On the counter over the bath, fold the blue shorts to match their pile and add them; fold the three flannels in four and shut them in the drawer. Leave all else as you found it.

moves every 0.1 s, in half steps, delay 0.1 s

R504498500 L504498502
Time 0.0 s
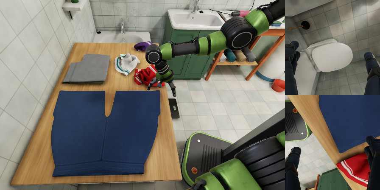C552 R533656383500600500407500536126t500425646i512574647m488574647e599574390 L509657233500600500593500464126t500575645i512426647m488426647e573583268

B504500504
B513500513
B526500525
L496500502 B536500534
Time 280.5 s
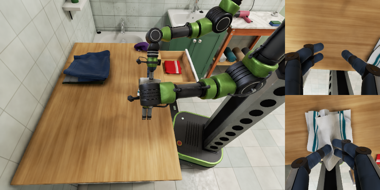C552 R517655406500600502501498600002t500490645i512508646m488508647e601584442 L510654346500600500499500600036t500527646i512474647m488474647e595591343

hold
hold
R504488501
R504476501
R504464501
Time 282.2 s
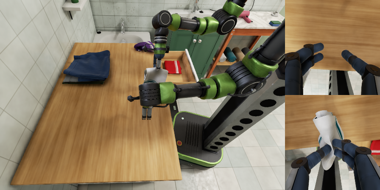C552 R527635407499600501499499600002t500490645i512508646m488508647e611588444 L510654346500600500499500600036t500527646i512474647m488474647e595591343

R576498508
R578502508500498502500
R578504508500498502500
R579506511500498502500
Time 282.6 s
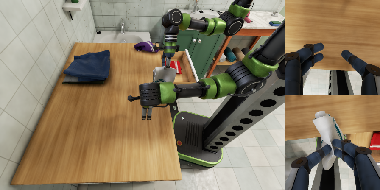C552 R539634408499600500498500600002t500490645i512508646m488508647e622591447 L510654346500600500499500600036t500527646i512474647m488474647e595591343

R579506511499498504500
R577508510
R575510510
R572516509
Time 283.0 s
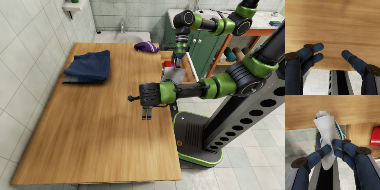C552 R552635409497600500497500600002t500490645i512508646m488508647e636592451 L510654346500600500499500600036t500527646i512474647m488474647e595591343

R568522509500500498500
R565534510
R563544510501500496500
R557552509499500496500
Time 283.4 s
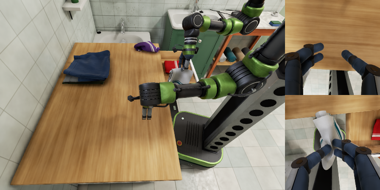C552 R564639411497600500497500600002t500490645i512508646m488508647e647592454 L510654346500600500499500600036t500527646i512474647m488474647e595591343

R551556510499500496500
R539556509
R527554509500500498500
R519552508
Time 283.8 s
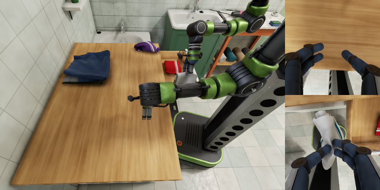C552 R572648412500600500497500600002t500490645i512508646m488508647e654590457 L510654346500600500499500600036t500527646i512474647m488474647e595591343

R513552507
R509550506
R507548505
R507546505
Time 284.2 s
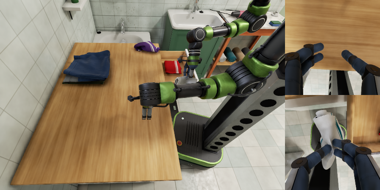C552 R575657413500600500497500600002t500490645i512508646m488508647e656590457 L510654346500600500499500600036t500527646i512474647m488474647e595591343

R507544505
R505542505
R503538505
R504534503
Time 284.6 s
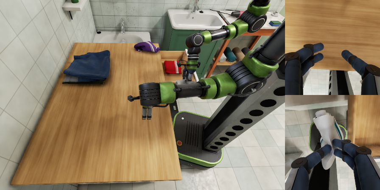C552 R576665414500600500497500600002t500490645i512508646m488508647e656590457 L510654346500600500499500600036t500527646i512474647m488474647e595591343

R504530503
R504520503
hold
hold
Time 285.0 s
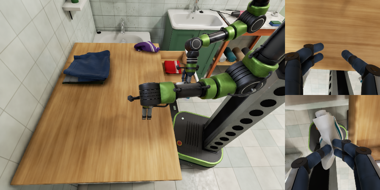C552 R576671415500600500497500600002t500490645i512508646m488508647e655590456 L510654346500600500499500600036t500527646i512474647m488474647e595591343

R502500500
hold
hold
hold
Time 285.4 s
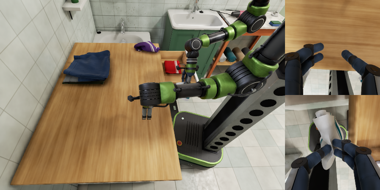C552 R576671415500600500497500600002t500490645i512508646m488508647e655590456 L510654346500600500499500600036t500527646i512474647m488474647e595591343

hold
hold
hold
hold
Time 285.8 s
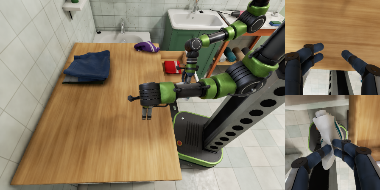C552 R576671415500600500497500600002t500490645i512508646m488508647e655590456 L510654346500600500499500600036t500527646i512474647m488474647e595591343

hold
hold
hold
hold
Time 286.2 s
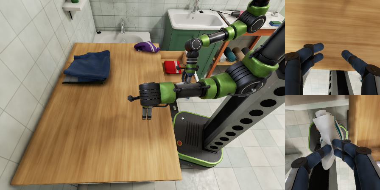C552 R576671415500600500497500600002t500490645i512508646m488508647e655590456 L510654346500600500499500600036t500527646i512474647m488474647e595591343

hold
R501502504
R500506510
R501512514
R501514518
R500516520
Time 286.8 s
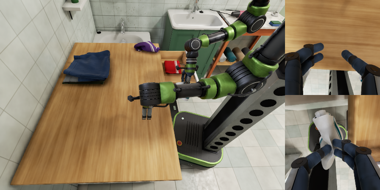C552 R576672416500600500497500600002t500490645i512508646m488508647e655590456 L510654346500600500499500600036t500527646i512474647m488474647e595591343

R502516523
R501516525
R501516527
R500516531
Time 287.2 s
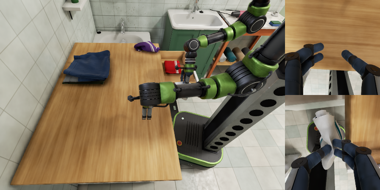C552 R576675420500600500497500600002t500490645i512508646m488508647e655590455 L510654346500600500499500600036t500527646i512474647m488474647e595591343

R500516535
R499514536
R501512539
R500510543498500502500
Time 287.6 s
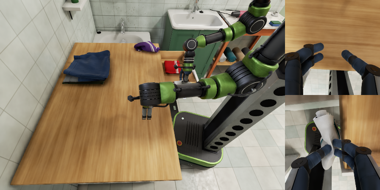C552 R575678425500600500497500600002t500490645i512508646m488508647e655591453 L510654346500600500499500600036t500527646i512474647m488474647e595591343

R502508545
R499508547496500501500
R501510547
R499512549496500499500
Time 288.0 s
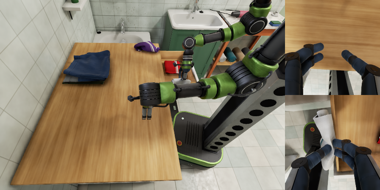C552 R575680433500600498497502600002t500489645i512508646m488508647e655591451 L510654346500600500499500600036t500527646i512474647m488474647e595591343

R499512549
R499514547
R499518547500500500500
R500522545
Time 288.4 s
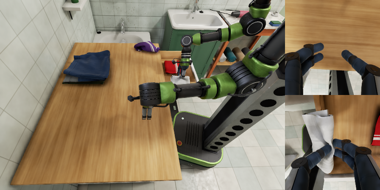C552 R575682441500600496497504600001t500490645i512508646m488508647e652591449 L510654346500600500499500600036t500527646i512474647m488474647e595591343

R500526545498500500500
R500526543
R501528541498500500500
R501528539m500482491
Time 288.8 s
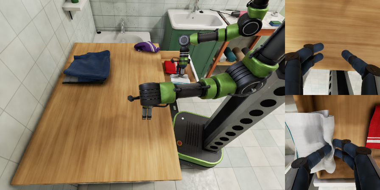C552 R575686448500600495498505600001t500489645i512508646m488508647e648591448 L510654346500600500499500600036t500527646i512474647m488474647e595591343

R499530536498500500500
R500530533
R500530531498500500500
R500528531
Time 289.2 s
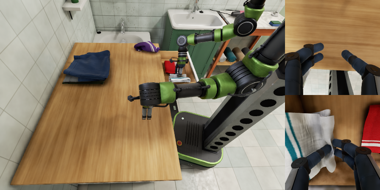C552 R574692455500600494498506600001t500489645i512508646m488508647e643592449 L510654346500600500499500600036t500527646i512474647m488474647e595591343

R500526531
R501522529
R501520527
R501518527
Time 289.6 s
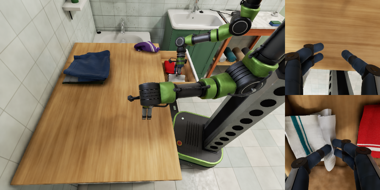C552 R574696460500600493498507600001t500489645i512508646m488508647e638592451 L510654346500600500499500600036t500527646i512474647m488474647e595591343

R501516525
R501514525
R502512523
R500510520
